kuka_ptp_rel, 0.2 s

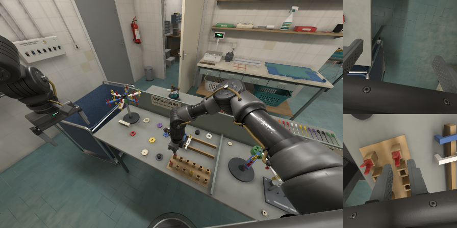R joints 90 3 -127 88 -53 1 -60, 497 -75 963, 0 0 -100, 82 -57 0, 24. L joints 135 47 -126 119 -75 25 -151, 449 353 1270, 0 0 -100, -81 59 0, 110. Torso joints 925. Base. Camera 132 -8 1626, 72 -7 -69, -10 -99 0

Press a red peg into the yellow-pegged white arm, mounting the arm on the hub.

R: PTP_REL {A1 -1.23, A2 -0.01, A3 1.20, A4 -0.11, A5 -1.13, A6 -1.41, A7 -2.52}
L: PTP_REL {A1 0.10, A2 -0.07, A3 0.06, A4 0.03, A5 -0.05, A6 0.11, A7 0.09}
